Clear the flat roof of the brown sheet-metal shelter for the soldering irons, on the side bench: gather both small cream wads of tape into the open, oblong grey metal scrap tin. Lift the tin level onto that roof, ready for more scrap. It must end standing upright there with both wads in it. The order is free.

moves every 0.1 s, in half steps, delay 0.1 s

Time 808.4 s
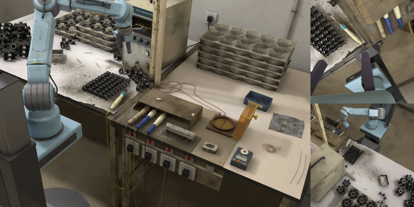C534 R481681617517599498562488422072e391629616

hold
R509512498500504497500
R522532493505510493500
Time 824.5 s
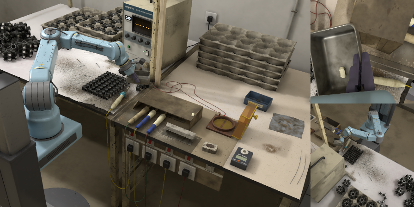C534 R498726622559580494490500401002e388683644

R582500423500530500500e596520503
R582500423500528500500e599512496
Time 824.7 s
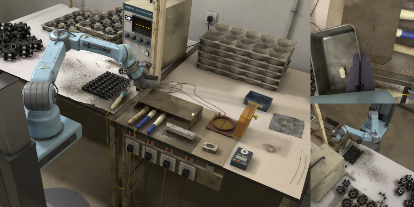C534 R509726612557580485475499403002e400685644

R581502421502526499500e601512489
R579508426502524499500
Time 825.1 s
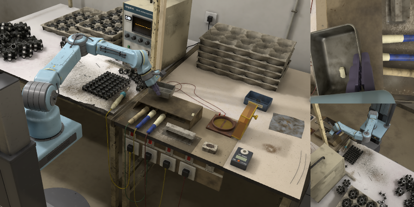C534 R524728598554581477461500408002e421688641

R548528455499506498500
R531536471
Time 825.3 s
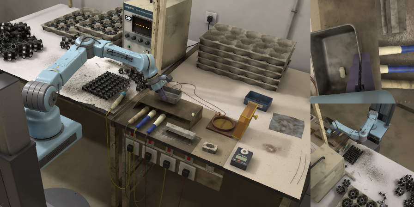C534 R530731592554580475458500409002e428690639

R515532486
R505524493
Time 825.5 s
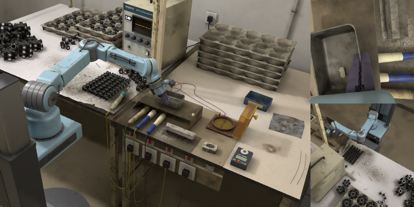C534 R532735590554580475459500409002e431692638

R500514500
R498506501
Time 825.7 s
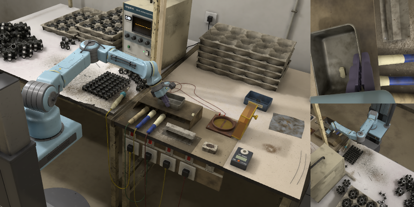C534 R532736590555580475459500409002e431693638

hold
hold
R498502501500500500511
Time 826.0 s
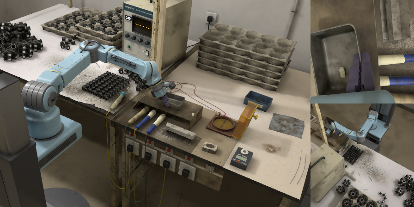C534 R532736590554580475459500409003e431693638

R498500501
R500496500
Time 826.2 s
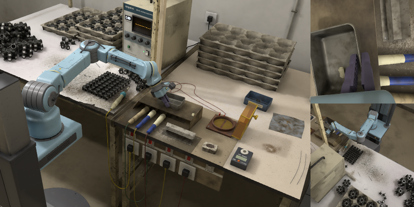C534 R532736590554580475459500409017e431693638

R500492497
R502472493
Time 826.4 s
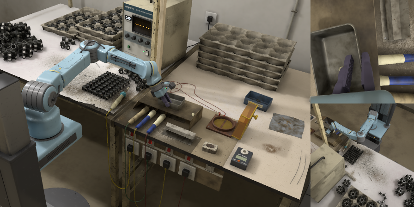C534 R532735590555580475459500409017e431693638

R510450487500498500500
R538448470501492502500
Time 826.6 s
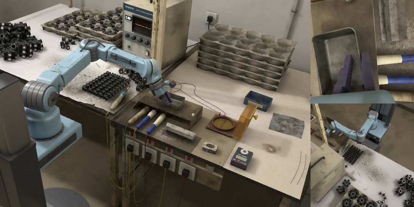C534 R534729588555580476460500408017e432688637

R567458455501486502519e575460459
R579478448500484500500e586476451
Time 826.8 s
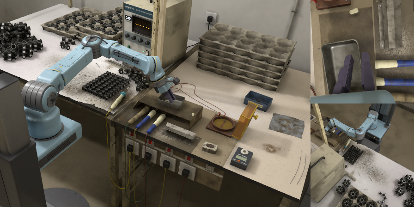C534 R540725584555581479464500407017e440684633

R579494451500484500500
R563504461500488500500
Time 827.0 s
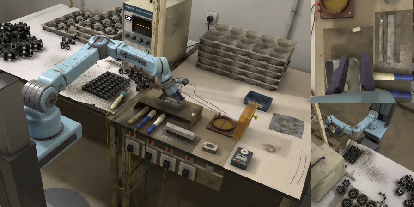C534 R550725578556581482470500404036e449682627

R546508471500492500500
R523504487
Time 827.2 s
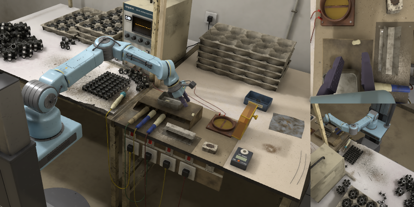C534 R554725576557581483472500404036e454681623

R506502495
hold
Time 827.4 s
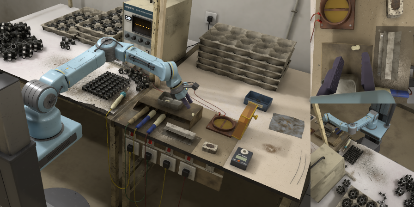C534 R555726575557581484473500404036e455681623

hold
R512520499500498500500
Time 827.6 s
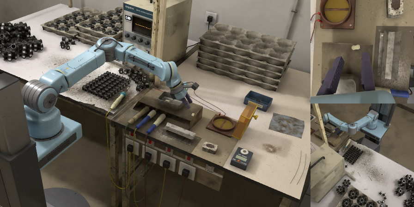C534 R555726575557581484473500404036e455681623

R526540497
R528550496500498500500
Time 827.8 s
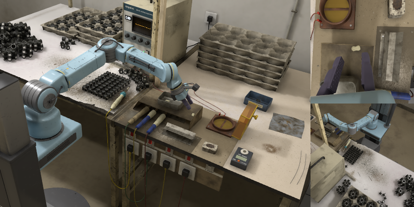C534 R557730575557581484474500404036e457684622

R522546498
R516534500e515534493
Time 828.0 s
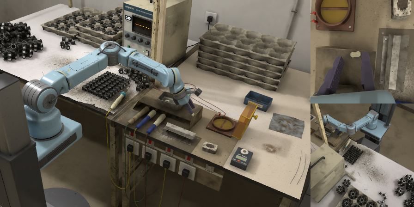C534 R560735575557581485474500403036e459687620

R511526501e506524498
R504512499e502508499
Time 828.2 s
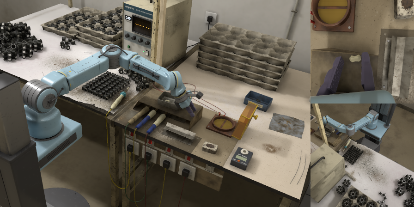C534 R561738575557581485474500403036e460690620

Re502502499
R500500500
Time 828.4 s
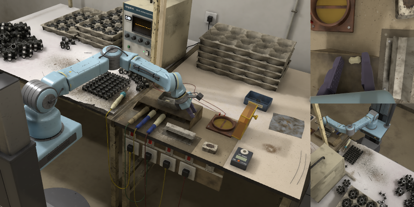C534 R561738574557581485474500403036e460691620

R500500503500498500464
hold
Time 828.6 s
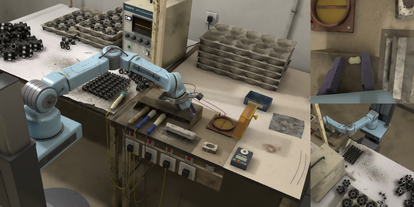C534 R561738575557581485475500403036e460691620

hold
hold
hold
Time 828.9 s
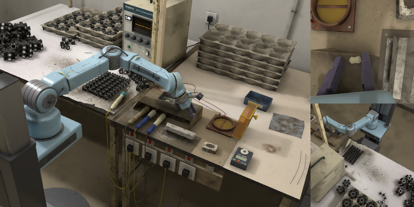C534 R561738575557581485475500403036e460691620

hold
hold
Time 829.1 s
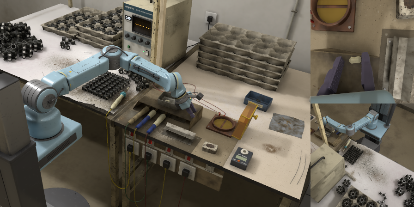C534 R561738575557581485475500403027e460691620

hold
hold
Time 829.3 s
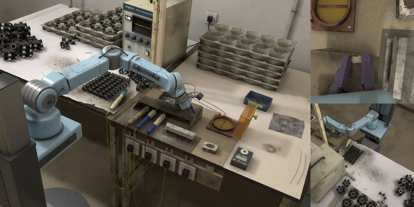C534 R561738575557581485475500403020e460691620

hold
hold
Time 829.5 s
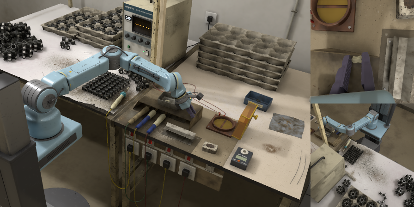C534 R561738575557581485475500403020e460691620

hold
R500478500
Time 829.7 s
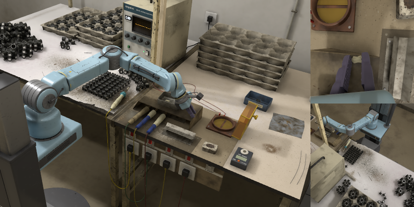C534 R561738575557581485475500403020e460691620

R495454504
R478438520501500502500
